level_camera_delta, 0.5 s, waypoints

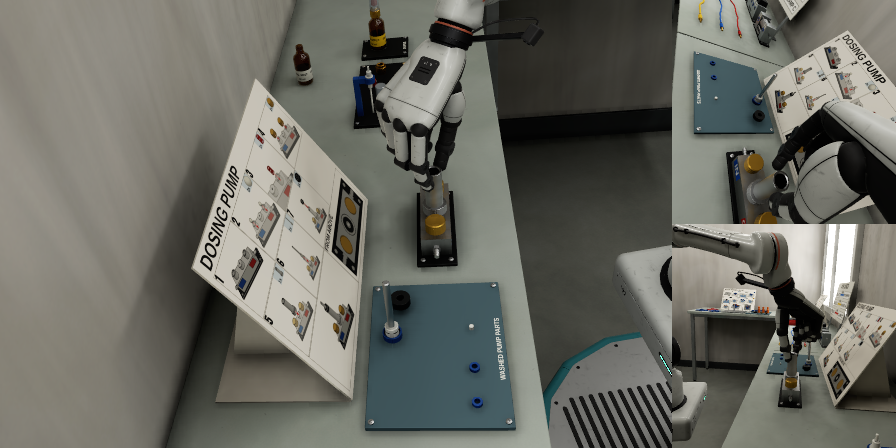R 58 668 872, -1 100 1, -70 0 -71, 16, tips 14 38 177, 30 88 179, 9 64 99, -14 59 88, -31 58 79. Camera 793, -9 65 75, 99 14 0

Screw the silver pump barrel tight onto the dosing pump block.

R500500500500501499484t500523498i502476495m500500499r500500499l501500499
